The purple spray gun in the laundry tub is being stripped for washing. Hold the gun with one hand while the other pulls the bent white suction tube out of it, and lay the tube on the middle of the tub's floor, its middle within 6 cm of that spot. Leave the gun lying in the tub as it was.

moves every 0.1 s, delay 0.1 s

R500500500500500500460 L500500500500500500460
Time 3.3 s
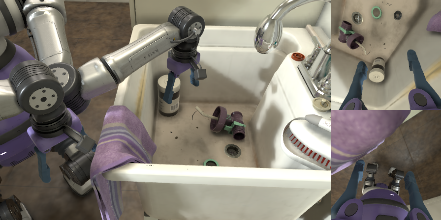C545 R449625333500600500426500432100e381568290 L513631398500600500426500432100e446595360

R498499497500500499460 L502498502500500500460
R495498493500500499460 L506494504499501501460
R490497486500499497500 L512487508498502502460
R484495479500498495460 L519480514498503503471e528477508
R478493471500498494474 L525474518497504504500e535459511
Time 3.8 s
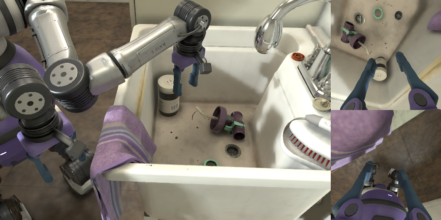C545 R444623327505600500427504431046e374567284 L519626402497600498424496435037e454590362

R474492466500497493500 L529469521496505504500e539446517
R472492463499497492500 L531467523496505505500e538444524
R472491463499497492500 L531466523497505505500e534444530
R475491467500497493500 L530469522497506504500e529448534
R479493473500498494500 L527473520496508503500e526458537
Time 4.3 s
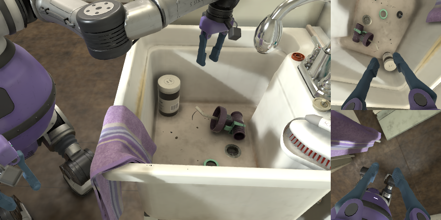C545 R430619308520598500433514427036e349567269 L535609414487599492419485443036e474561377

R487493484500498494500 L522479516495510502500e518466533
R494493495499498494500 L515488511495512501500e512478525
R502494506499498494500 L508495506495514500500
R508494515500498495500 L504501503495515499500
R512494520500498495500 L502503501494516498500
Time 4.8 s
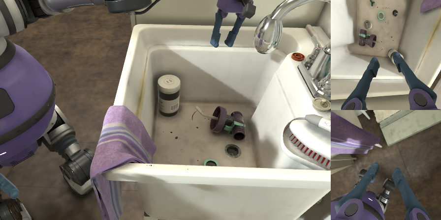C545 R428615307531595500438521425036e341567267 L542603420482597486409478466036e481550390

R512494521500498494500 L501504501494517498500
R512494522500498494500 L502507501495516498500
R513494522500498494500 L503512501496515497500
R514492524500497492500 L505521502497513494500
R515490527500497491500 L506531502499510490500
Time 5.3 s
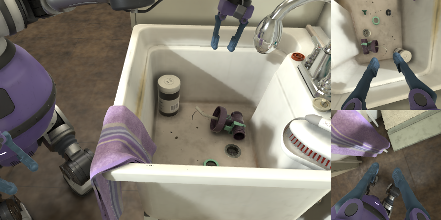C545 R435611319542591501444528422036e348566269 L544609420483597483402483496036e483552391

R516490529499497490500 L507540501500507487500
R517489530499496488500 L509547501501505485500
R517489531500496488500 L509550502502504484500e494526483
R517490531500496488500 L508551502502503484500e494529484
R517492531500495487500 L508552501501502483500
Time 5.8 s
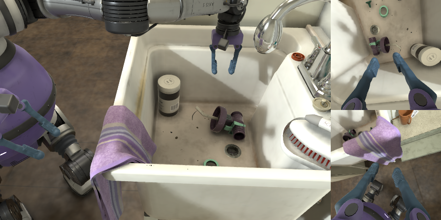C545 R444606335560580504456537418036e358566273 L548634421509598485401510506036e480564383

R517493531500495487500 L507552500501501483500
R515494529500496488500 L505549500501500484500
R514494526499497489500 L504543500501500486500
R510495519499497492500 L503533501501499489500
R507497512500498495500 L502522500501499492500
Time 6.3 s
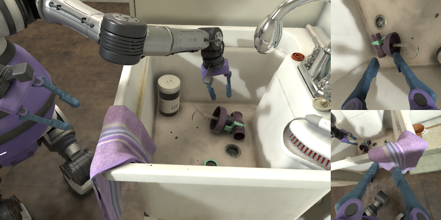C545 R452602350575566508470544415036e367568278 L551659421535593487407536507036e477577379

R504499506500499497500 L501511499
R501500503
L500500501500500499500
hold
hold
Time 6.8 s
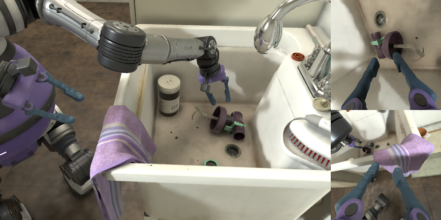C545 R453602352576564508472544415036e368569279 L551662421539591487408540507036e477579378

L500501499
L503506498
L506512497
L509518496500501500500
L510521494
L510522495
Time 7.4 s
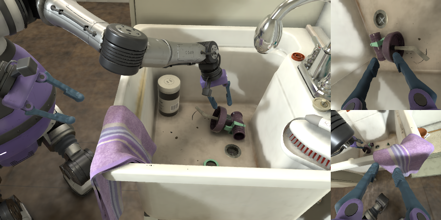C545 R453602352576564508472544415036e368569279 L554668420538591487408539508036e478584380

L509519497
L506514498
L503510498
L502505499
hold
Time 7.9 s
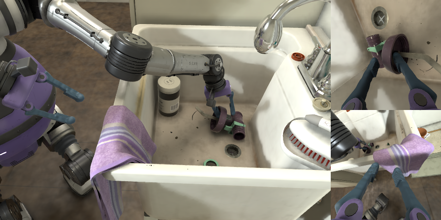C545 R453602352576564508472544415036e368569279 L558676418538591487408539508036e479589383

hold
L500500500500500500464
hold
hold
hold
hold
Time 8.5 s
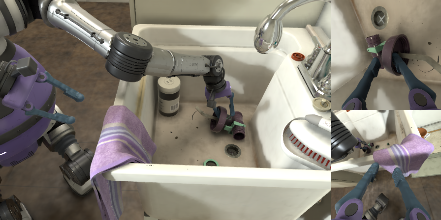C545 R453602352576564508472544415036e368569279 L558676418538591487408540508010e479589383

hold
hold
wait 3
L500498500
hold
hold
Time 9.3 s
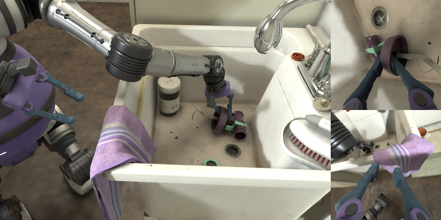C545 R453602352576564508472544415036e368569279 L558676418538591487408539508009e479589383

hold
L500495500
L500490500
R501500500 L498482499499499500500
R502500501 L495474497497498500500
R502499503500500499500 L489468494494497499500
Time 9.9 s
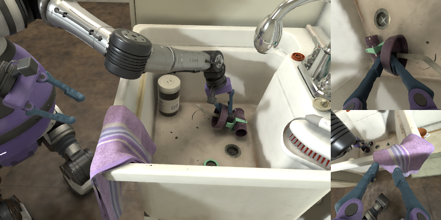C545 R453602352576564508472544415036e368569279 L557669418538591486408539506009e479584381

R504498505 L484466491491496498500
R506498506499499498500 L479466489488494498500
R507497507 L475467487486493498500
R507497508499499498500 L473466485485492497500
R507496508499499498500 L472467485484492497500
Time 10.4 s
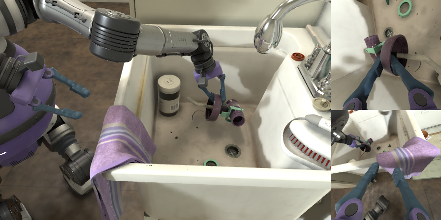C545 R457601355578562509475544414036e372569282 L545650411545584471411543485009e472567374

R508497508499499498500 L472467485484492498500e486465494
R508497508499500498500 L472467485484493498500e485466495
R509497509499500498500 L473467484485493499500e484465498
R511496511498499497500 L474467483485493501500e483466499
R513495513498498497500 L475468482484493503500
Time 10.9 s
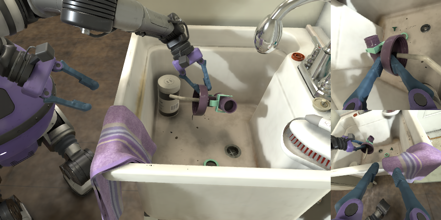C545 R462599360580559508477543412036e377568287 L530632403553572455416537461009e464549372

R515494515498498496500 L475469481484494505500
R517493517498499496500 L476469480484495507500
R518493518498499496500 L477469479484496508500
R518493518498498495500 L477469478484496508500
R517493518498498495500 L477469479485495507500
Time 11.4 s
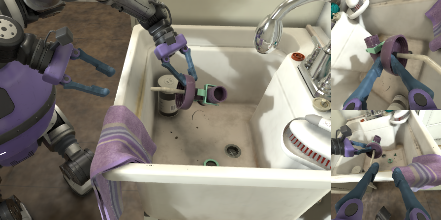C545 R471596370584553508483541410036e385567295 L517615392550563441418513444009e452531374

R516494516498499496500 L479472481487496507500
R514495513498499497500 L483476484488497506500
R510496509499499497500 L488484489491498504500
R505498506 L493490493494499502500
R502499503 L497495497
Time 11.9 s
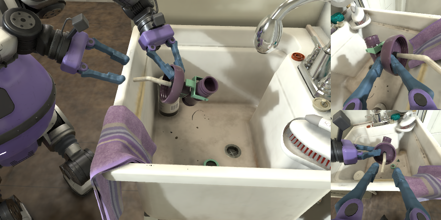C545 R478593376587549508487539409036e389566302 L509604385548556433421494439009e442522376

R501500501 L499498499
hold
hold
R505503501
R512507502
R519511503500500499500
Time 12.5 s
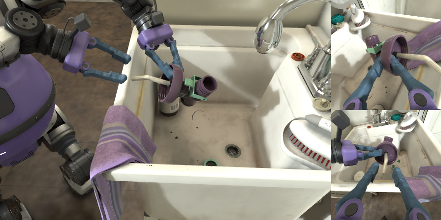C545 R479594376587549509487539409036e391567303 L508604385548556432421494439009e441522376

R522513502
R522513502
R521512502
R516509502
R510505502
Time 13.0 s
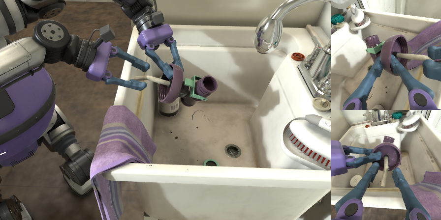C545 R491601378587548509487539409036e394571310 L508604385548556432421494439009e441522376

R505502500
hold
R500500500
R500500500500500500464
hold
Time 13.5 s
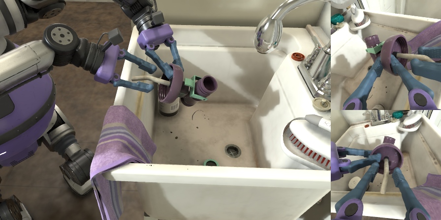C545 R493602378587548509487539409036e395572311 L508604385548556432421494439009e441522376

hold
hold
hold
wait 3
R497499500
R493497500
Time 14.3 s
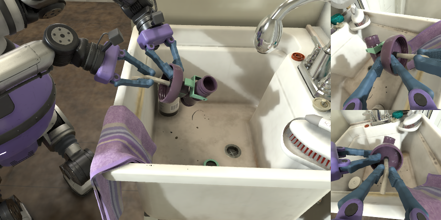C545 R493602378587548508487539409009e395571310 L508604385548556432421494439009e441522376

R486493500
R480491499 L501500500500499500500
R480491498
R482492499
R489495500
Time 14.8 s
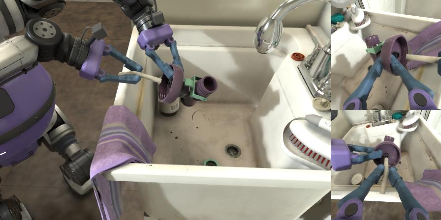C545 R484598377587548509487539409009e392569305 L509604385548556433421494439009e441522376

hold
hold
hold
R501501497502500500500 L503502502501501499500
R501501494504500501500 L506506504503502499500
R503501490508499503500 L512512507506504500500
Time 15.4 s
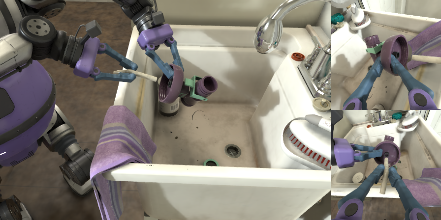C545 R483597377587548509487541410009e391569304 L509605386548557433421495439009e443523376

R504501488511499505500 L517517510509505500500
R505502483514500506500 L522522513511506499500
R505503481515500507500 L524525514513508498500
R506503480516500507500 L526526515514508498500
R506502480517499507500 L526526515514508499500e524522502
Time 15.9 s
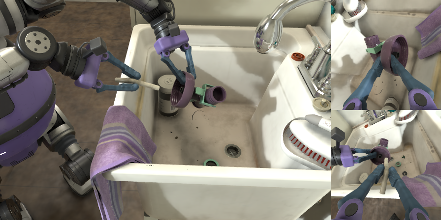C545 R485598368582553522482560422009e386574296 L520616392540569440414507450009e456533375

R506502480517499507500 L526526515513508499500
R506501480516500507500 L526526516513507498500
R505501481516500507500 L526526516514507498500
R505501481516500506500 L526526516514508498500
R505502483514500505500 L526528516514508498500
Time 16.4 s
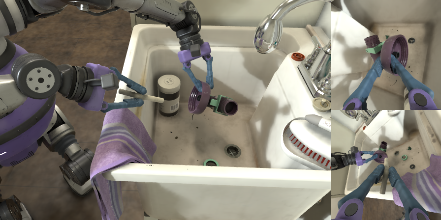C545 R488599357574554539473578443009e381581291 L535631400533583454408519467009e468547376

R504502487511500505500 L525531517514508497500
R502501492507500503500 L524533518514508496500
R501500495503500501500 L524536520514508495500
R501500498501500501500 L524538521514508494500
L523539520514508494500
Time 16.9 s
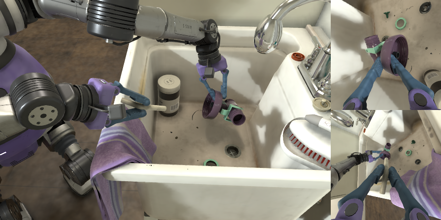C545 R490600352571552547468584456009e380584290 L549650410532591473405531489009e477567379

L520537517513507495500
L516534514510506495500
L511529510507504496500
L506525506504502498500
L502520502
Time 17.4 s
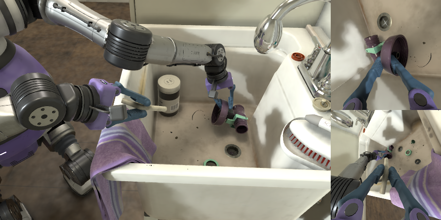C545 R490600352571552547468584456009e380584290 L558669418537592486408538507009e480583383

L501515500
L500510500
L500506500500500500527
L500503500
hold
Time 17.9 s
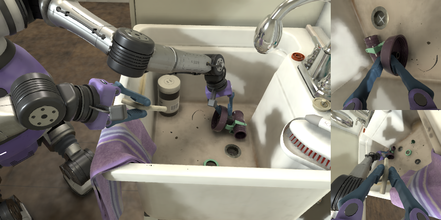C545 R490600352571552548468584455009e380584290 L558676418537592487408538508015e481587384

L499500500
hold
hold
hold
hold
R500499500501500500500 L498495498500501501500
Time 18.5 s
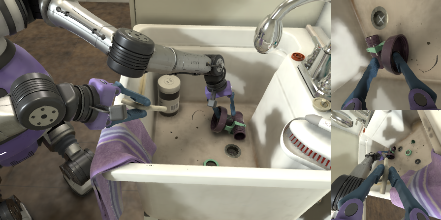C545 R490600352571552548468584456009e380584290 L558676418537592487408538507036e480587384

R500499501 L494489496500502503500
R501499502502500501500 L489479493500504505500
R501499504504500502500 L485471489500507507500
R501498505505500502500 L482463486501509510500
R502498506505500502500 L479458484501509512500
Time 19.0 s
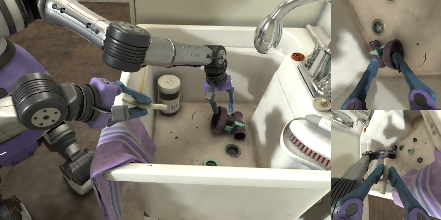C545 R490599354569551550466585460009e381585291 L551663413525595484405528517036e478578380

R502498506505500502500 L478455484500509512500
R502498506505500502500 L478455485500510512500e491469493
R502498506505500503500 L478455484500510512500e491469495
R502499506505500503500 L477456484500510512500e490473495
R502498506505500502500 L477455484501510513500
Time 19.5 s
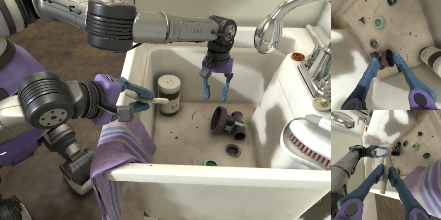C545 R492598357567550555462587469009e383587294 L539638405502598482406508534036e472562375

R502498506506500502500 L477455484501510513500
R502498506507500503500 L478456484501510512500
R503497507507499503500 L478457483501510511500
R504496511509499504500 L477459481503511510500
R505495513512500506500 L476461481504511509500
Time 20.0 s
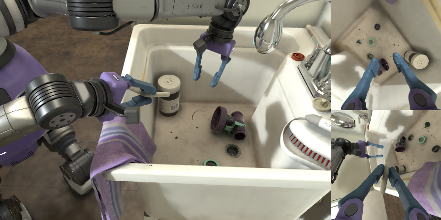C545 R493597361564545563457588480009e385589298 L527615396479597488415488551036e465551372

R505495515514500507500 L476463479505511508500e481480494
R506494516515500507500 L477465479506511507500e480471499
R506494517516500507500 L476465479506511507500e479466504
R506493516516500506500 L477465479506510507500e481467507
R505494514514500506500 L480469481506510506500e484471508
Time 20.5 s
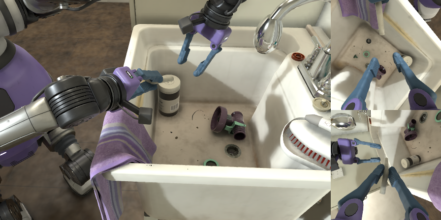C545 R496594370558534574445584505009e390594306 L514595384465594504429471565036e454536372

R504495512512500505500 L483474484505508505500e487477508
R503497509509500504500 L487481489503506503500e491487504
R503498506505500502500 L492488493502504502500e495495501
R501499503502500501500
L500499499
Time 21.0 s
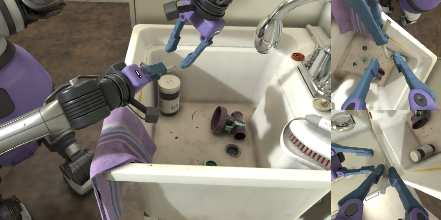C545 R498592374556527579440578516009e392596310 L508586379462591513438464569036e449529374

R500500499
hold
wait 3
L500501500
hold
hold
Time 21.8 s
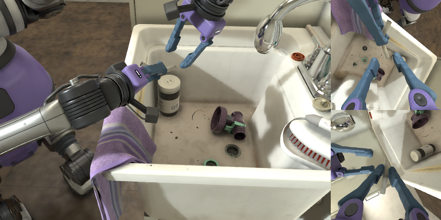C545 R498592374556527579440578516009e392595310 L508586379461591513438464569036e449529374

hold
L497505500
L495512501
L492518502
L491521503
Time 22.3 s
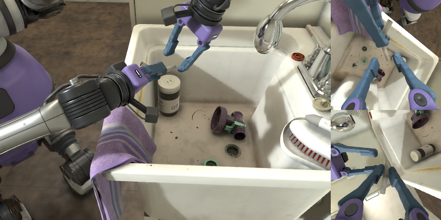C545 R498592374556527579440578516009e392595310 L506591379461591513438464569036e448531372

L492518503
L495512502
L498506501
hold
L500500500
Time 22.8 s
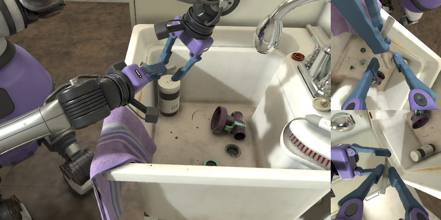C545 R498592374556527579440578516009e392595310 L503597380461591513438464569036e446532370

L500500500500499500464
hold
L500500500500500500500
hold
hold
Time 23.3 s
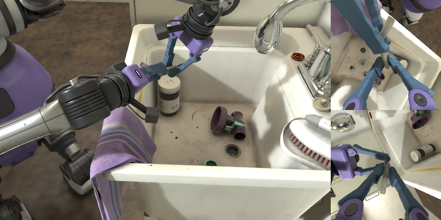C545 R498592374556527578440578516009e392596310 L503597380461591513437464569009e446532370

hold
R500500500500500500527
hold
hold
hold
hold
